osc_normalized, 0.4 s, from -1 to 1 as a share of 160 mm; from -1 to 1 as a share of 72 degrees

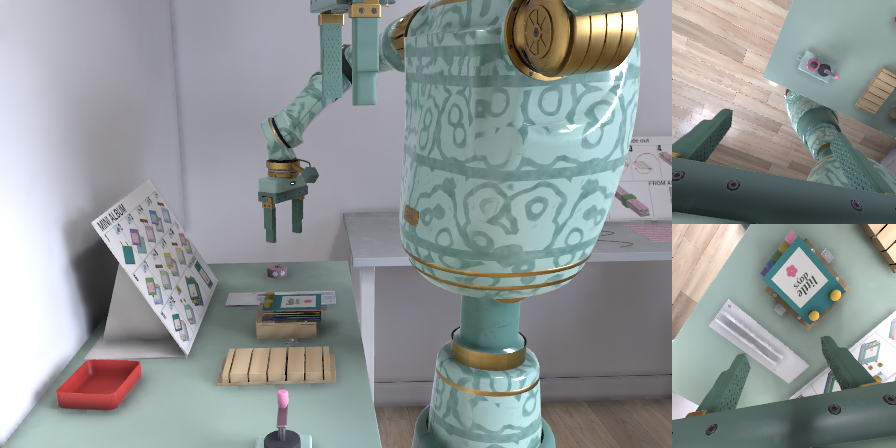R 290 -368 967, 1 0 -100, 72 69 0, 80. L 333 318 1292, 0 0 -100, 0 -100 0, 110. Base. Camera 495 935 1321, -23 -94 -25, -97 24 -1

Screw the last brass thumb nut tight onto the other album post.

done
